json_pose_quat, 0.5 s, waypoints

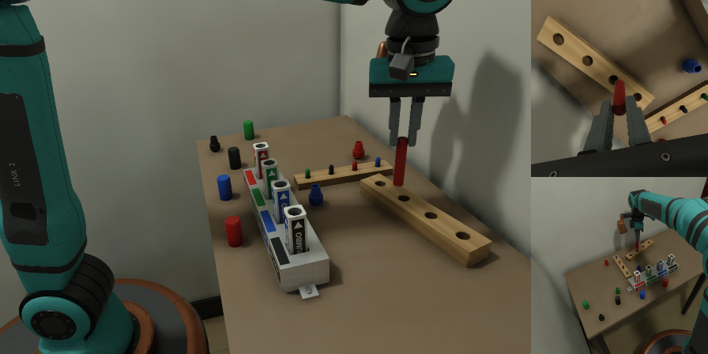R 657 -235 144, 0 0 -100, -81 59 0, 16. Camera 266 -667 402, 29 82 -49, 92 -38 -9
{"arm": {"position": [0.657, -0.235, 0.144], "rotation": [0.000, -0.455, 0.891, 0.000], "gripper": 0.016}}

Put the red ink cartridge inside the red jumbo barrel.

{"arm": {"position": [0.522, -0.105, 0.213], "rotation": [0.000, -0.455, 0.890, 0.000], "gripper": 0.014}}
